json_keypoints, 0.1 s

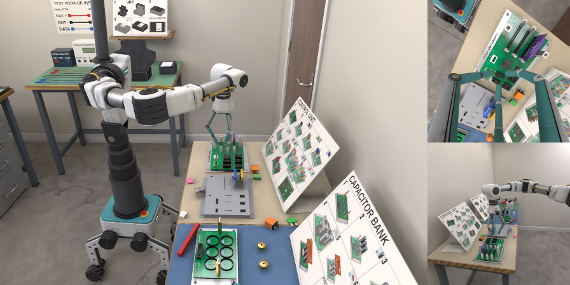R 532 -151 110, 0 0 -100, 100 9 0, 36, tips 0 -24 200, 21 13 199, -21 12 199. Base. Camera 628 -1321 799, -10 86 -51, 99 10 -2
{"arm": {"points": [532.3, -150.9, 230.3, 504.3, -153.3, 110.4, 560.0, -148.5, 110.3], "thumb": [0.0, -24.3, 199.5], "index": [20.8, 12.5, 199.4], "middle": [-21.0, 12.3, 199.3]}, "base": [0.0, 0.0, 0.000]}

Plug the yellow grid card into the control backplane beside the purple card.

{"arm": {"points": [532.6, -151.5, 230.0, 504.7, -153.8, 110.0, 560.2, -148.9, 109.9], "thumb": [0.0, -24.3, 199.6], "index": [21.0, 12.5, 199.3], "middle": [-21.2, 12.2, 199.3]}, "base": [-16.1, -39.5, 0.000]}
